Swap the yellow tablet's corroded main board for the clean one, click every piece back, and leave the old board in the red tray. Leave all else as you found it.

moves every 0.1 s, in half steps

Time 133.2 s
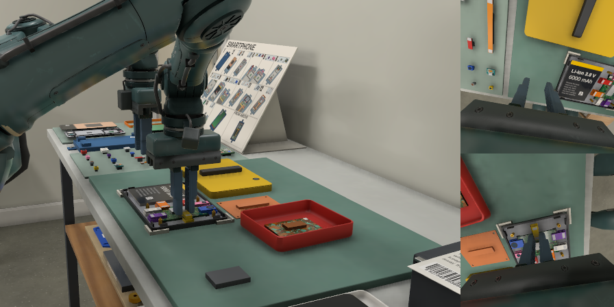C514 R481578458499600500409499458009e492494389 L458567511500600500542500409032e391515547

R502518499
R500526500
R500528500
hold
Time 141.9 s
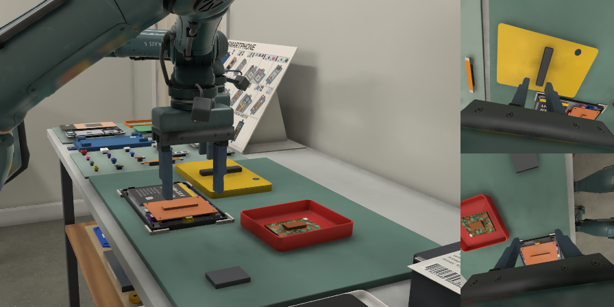C514 R486565440499600501409500458069e492487366 L490570513500600500542500409032e420515536

R524486420 L531526503
R520488441 L511516502
R513494463 L503506501
R506498483
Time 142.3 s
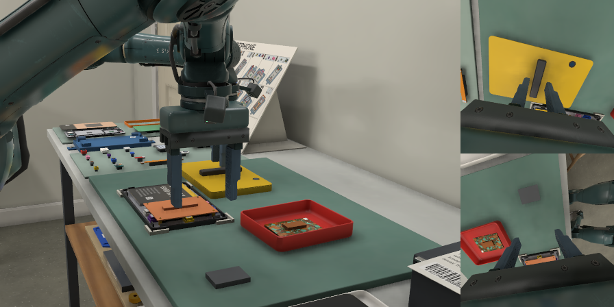C514 R491562424499600500409499459069e490489351 L496574513500600500542500409032e424517534

hold
R500500500
hold
hold
L503516501
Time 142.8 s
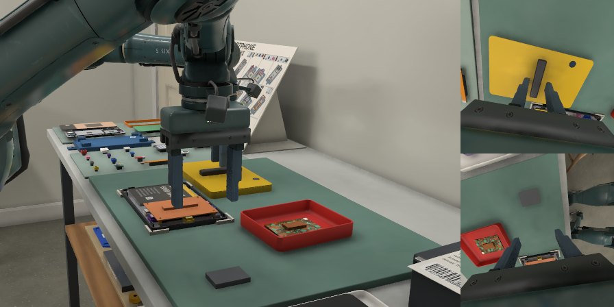C514 R491562423499600500409499459069e490489351 L496574514500600500542500409032e423517534

L503530501
L503528501
L500514500
L500504500
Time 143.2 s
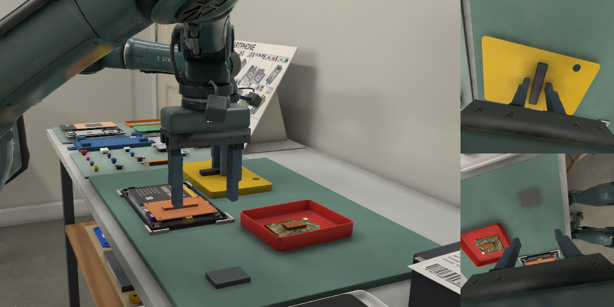C514 R491562423499600500409499459069e490489351 L497579514500600500542500409032e424519534

hold
L500500500501500502468
hold
hold
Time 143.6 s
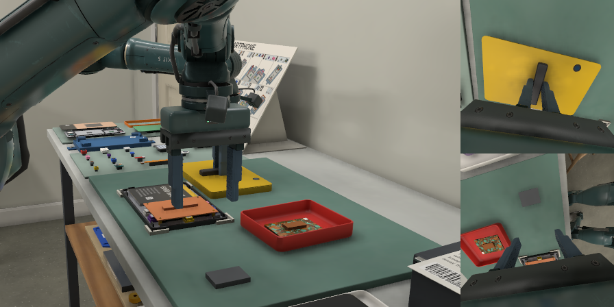C514 R491562423499600500409499459069e490489351 L497579514499600501542501409018e424519534

hold
L500498500
L500484500
L499466496e497476497
